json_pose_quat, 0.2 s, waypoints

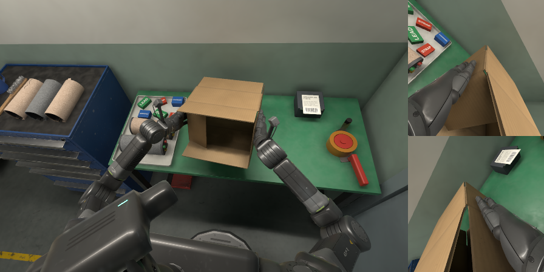R 551 -80 216, 50 84 -22, 70 -54 -47, 30, tips 55 104 74, 27 144 95, 4 154 101, -18 146 96, -40 123 84. L 570 88 214, 28 -93 -23, -81 -36 47, 30, tips 55 -104 74, 27 -145 95, 5 -154 100, -18 -146 96, -40 -123 86. Base. Camera 32 -105 945, 51 19 -84, 17 -98 -12
{"right": {"position": [0.551, -0.080, 0.216], "rotation": [0.434, -0.754, -0.206, -0.447], "gripper": 0.030, "thumb": [0.055, 0.104, 0.074], "index": [0.027, 0.144, 0.095], "middle": [0.004, 0.154, 0.101], "ring": [-0.018, 0.146, 0.096], "little": [-0.040, 0.123, 0.084]}, "left": {"position": [0.570, 0.088, 0.214], "rotation": [0.482, 0.727, -0.296, 0.391], "gripper": 0.030, "thumb": [0.055, -0.104, 0.074], "index": [0.027, -0.145, 0.095], "middle": [0.005, -0.154, 0.100], "ring": [-0.018, -0.146, 0.096], "little": [-0.040, -0.123, 0.086]}, "base": [0.000, 0.000, 0.000]}

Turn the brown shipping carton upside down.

{"right": {"position": [0.549, -0.085, 0.241], "rotation": [0.473, -0.787, -0.182, -0.351], "thumb": [0.056, 0.103, 0.075], "index": [0.027, 0.144, 0.097], "middle": [0.004, 0.152, 0.103], "ring": [-0.017, 0.145, 0.097], "little": [-0.040, 0.123, 0.085]}, "left": {"position": [0.558, 0.071, 0.243], "rotation": [0.498, 0.770, -0.236, 0.322], "gripper": 0.029, "thumb": [0.057, -0.103, 0.075], "index": [0.027, -0.141, 0.099], "middle": [0.005, -0.151, 0.104], "ring": [-0.017, -0.143, 0.100], "little": [-0.039, -0.122, 0.087]}}
